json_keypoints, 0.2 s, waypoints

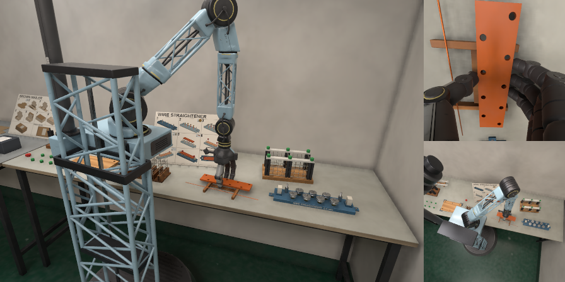R 333 -299 28, 0 0 -100, 100 3 0, 52, tips 0 -39 176, 30 36 178, 0 36 178, -30 36 178. Base. Camera -694 -687 653, 85 38 -36, 41 -91 2
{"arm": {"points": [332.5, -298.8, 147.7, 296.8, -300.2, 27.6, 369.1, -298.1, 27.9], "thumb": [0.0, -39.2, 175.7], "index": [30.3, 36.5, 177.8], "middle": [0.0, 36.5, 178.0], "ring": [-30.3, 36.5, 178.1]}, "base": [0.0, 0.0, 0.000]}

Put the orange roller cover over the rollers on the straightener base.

{"arm": {"points": [332.6, -300.5, 161.3, 304.4, -301.7, 41.2, 361.8, -300.1, 41.4], "thumb": [0.0, -18.0, 169.7], "index": [30.3, 24.6, 175.8], "middle": [0.0, 25.3, 175.4], "ring": [-30.3, 25.2, 175.5]}}
